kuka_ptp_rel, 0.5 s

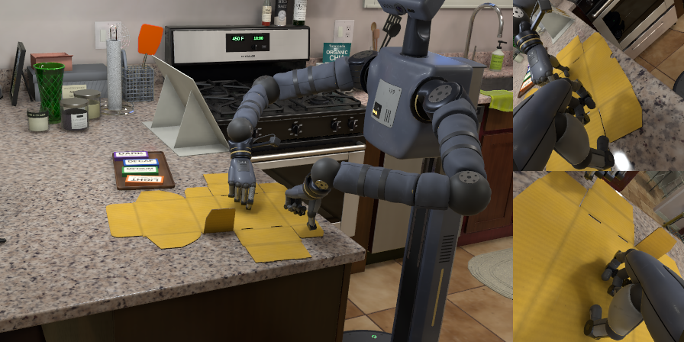R joints 70 33 -88 93 87 -47 -26, 508 -21 -3, 1 0 -100, 17 99 1, 23, tips 15 20 105, 17 74 106, 6 43 73, -10 40 65, -21 39 58. L joints 48 63 -61 112 103 -59 -55, 417 183 36, 1 -10 -99, -1 99 -10, 28, tips 16 -17 106, 16 -76 107, 6 -44 75, -10 -40 66, -22 -39 60. Torso joints 756. Base. Camera 1048 1561 735, -31 -88 -35, -95 32 6

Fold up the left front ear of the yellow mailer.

R: PTP_REL {A1 0.10, A2 0.01, A3 -0.01, A4 0.15, A5 -0.10, A6 -0.05, A7 0.22}
R: GRIP(26.4)
L: PTP_REL {A1 -2.57, A2 0.32, A3 -3.73, A4 0.00, A5 -1.74, A6 4.99, A7 -2.36}
